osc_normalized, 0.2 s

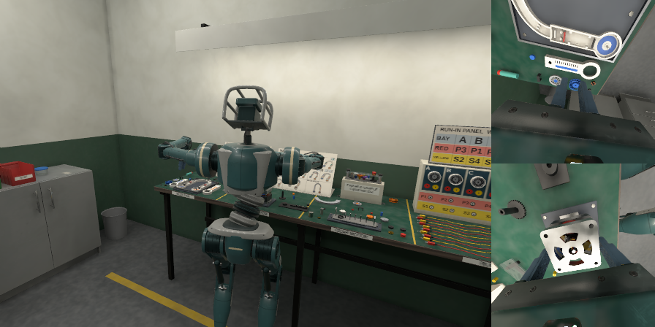R 320 -40 90, 1 0 -100, -97 25 -1, 90. L 495 578 129, 10 24 -96, -96 29 -3, 22. Base. Camera -1198 -259 611, 95 21 -23, 22 -98 2

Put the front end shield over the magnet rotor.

[0.000, 0.001, -0.042, 0.000, 0.000, 0.000, -0.42, 0.000, 0.000, 0.000, 0.000, 0.000, 0.000, 0.60, 0.000, 0.000, 0.000]
